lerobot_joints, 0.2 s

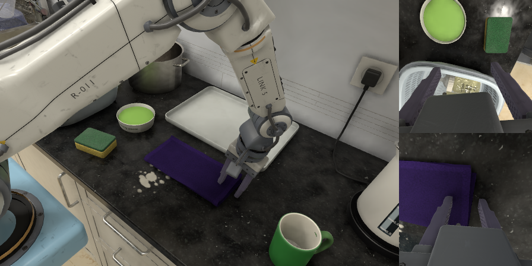R joints 23 52 98 19 36 -37, 703 -312 21, 0 20 -98, -2 -98 -20, 41. L joints -11 24 112 0 45 -59, 668 113 182, 0 0 -100, -94 -34 0, 80. Torso joints 720. Camera 274 -501 561, 64 44 -64, 61 -79 7
{"right_j1.pos": 22.6, "right_j2.pos": 52.0, "right_j3.pos": 98.1, "right_j4.pos": 18.6, "right_j5.pos": 35.6, "right_j6.pos": -37.3, "right_grip.pos": 51, "left_j1.pos": -10.6, "left_j2.pos": 23.6, "left_j3.pos": 111.6, "left_j4.pos": -0.2, "left_j5.pos": 44.9, "left_j6.pos": -59.2, "left_grip.pos": 100, "t1.pos": 719.6}

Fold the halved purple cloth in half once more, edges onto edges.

{"right_j1.pos": 21.8, "right_j2.pos": 52.1, "right_j3.pos": 98.6, "right_j4.pos": 16.9, "right_j5.pos": 34.1, "right_j6.pos": -35.1, "right_grip.pos": 38, "left_j1.pos": -10.6, "left_j2.pos": 23.6, "left_j3.pos": 111.6, "left_j4.pos": -0.2, "left_j5.pos": 44.9, "left_j6.pos": -59.2, "left_grip.pos": 100, "t1.pos": 719.6}
